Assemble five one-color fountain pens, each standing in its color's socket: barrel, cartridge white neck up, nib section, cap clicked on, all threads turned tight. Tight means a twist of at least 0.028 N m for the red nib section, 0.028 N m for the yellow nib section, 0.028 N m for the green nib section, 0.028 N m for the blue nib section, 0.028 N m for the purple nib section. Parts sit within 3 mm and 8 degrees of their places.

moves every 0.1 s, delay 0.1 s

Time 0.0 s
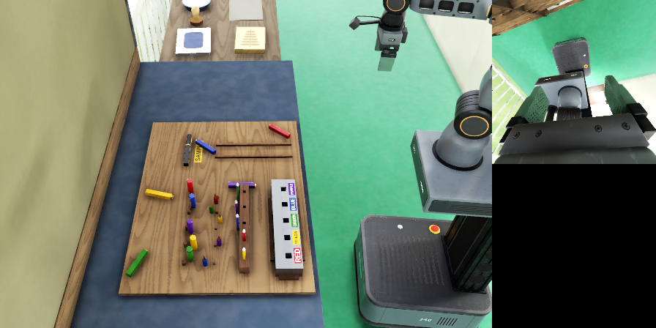C547 R599701541500600500510500600094e678654510

hold
B500500505
B500500517
B500500534
R500500499 B500500550
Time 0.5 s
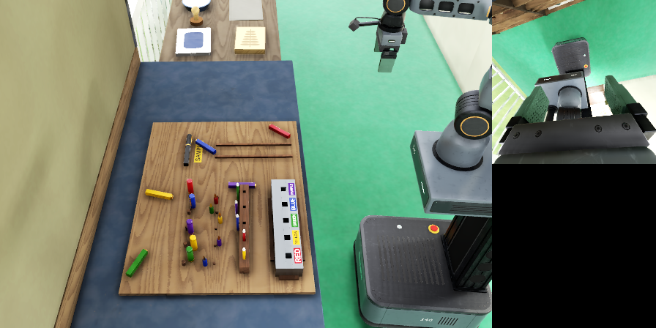C547 R597701537500600500505500600094e678654509

B500500561
B500500567
B500500569
B500500566
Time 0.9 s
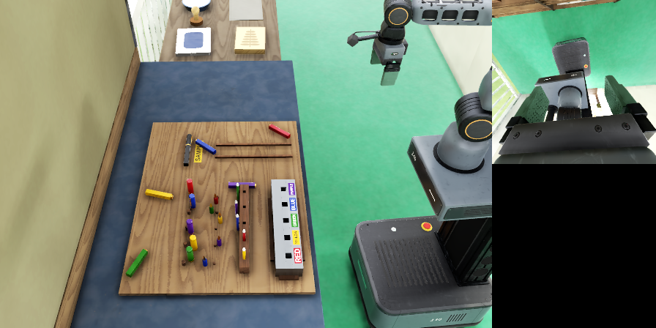C547 R594701520500600500485500599094e678654508

B500500559
B500500547
B500500532
B500500516
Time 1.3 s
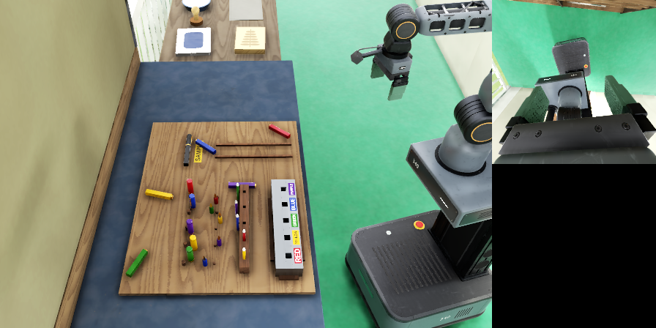C547 R594701506500600500471500596094e679654507

B505500508
R500500501 B517500514
B532501529
R497501499 B544502543
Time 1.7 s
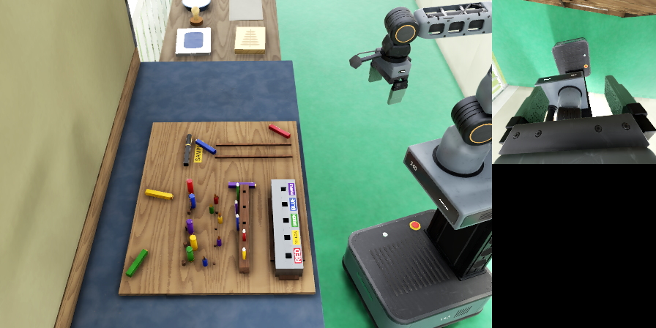C547 R588701500500600500466500594094e673654505

B552502550
B557503553
R499500499 B557503554
B553502549
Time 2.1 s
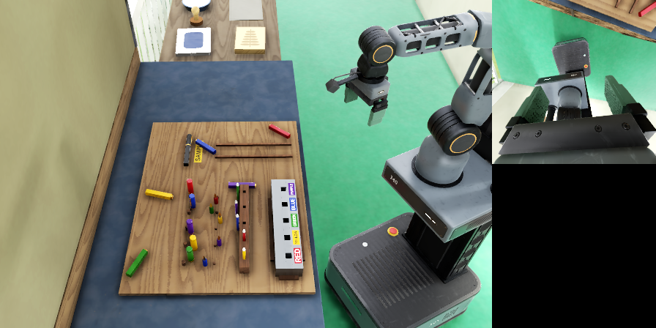C547 R568701475500600500451500587094e651654495

B544502539
B532501529
B517501516
R502499502 B506500500
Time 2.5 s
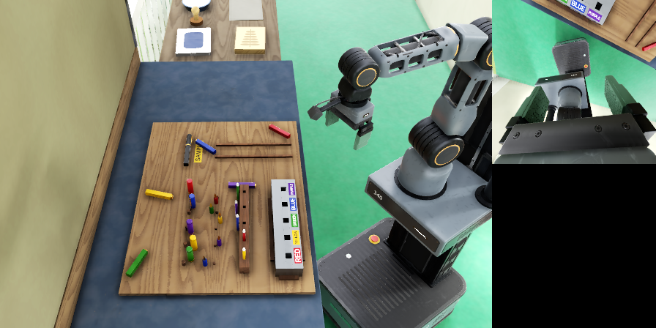C547 R558701460500600500443500582094e639654487

B504500487
B509500472
B514500458
R498501500 B518499447
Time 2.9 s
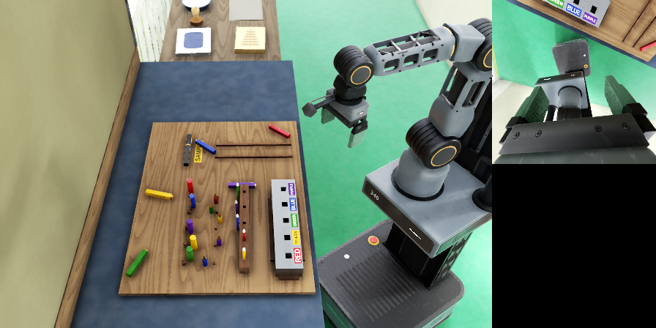C547 R553701464500600500450500586094e636654485

B522499438
R499500501 B525499431
B526498426
B526498423
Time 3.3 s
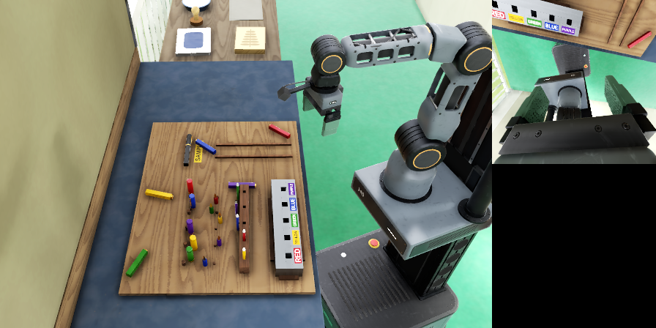C547 R540701478500600500468500595094e625654482

B526498426
B525498431
B523499436
B520499446
